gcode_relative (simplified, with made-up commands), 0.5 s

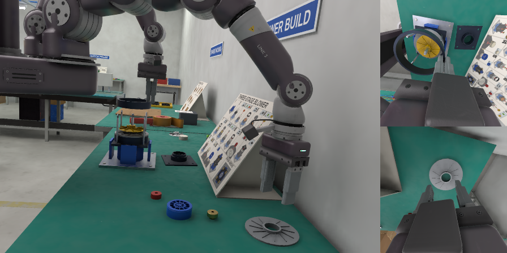R 398 -580 88, -1 0 -100, -14 -99 0, 56. L 353 -51 222, 0 1 -100, 86 -52 0, 5. Base. Camera -116 -943 326, 58 80 -18, 82 -57 9

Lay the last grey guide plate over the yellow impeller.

T1 G91 G1 X-0.3 Y0.1 Z-0.6
T2 G91 G1 X-3.9 Y-5.5 Z-0.1 A-0.3 B0.0 C1.2 S0.4
